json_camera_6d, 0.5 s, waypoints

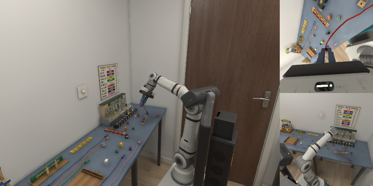R 15 84 1061, -43 90 -7, 79 41 45, 11. Base. Camera 622, -1 -96 -27
{"arm": {"position": [0.015, 0.084, 1.061], "rotation": [-0.434, -0.142, 0.890, 0.790, 0.414, 0.451], "gripper": 0.011}, "base": [0.000, 0.000, 0.000]}

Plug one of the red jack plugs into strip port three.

{"arm": {"position": [-0.018, -0.023, 1.133], "rotation": [-0.344, -0.667, 0.661, 0.632, 0.355, 0.688], "gripper": 0.000}, "base": [0.000, 0.000, 0.000]}
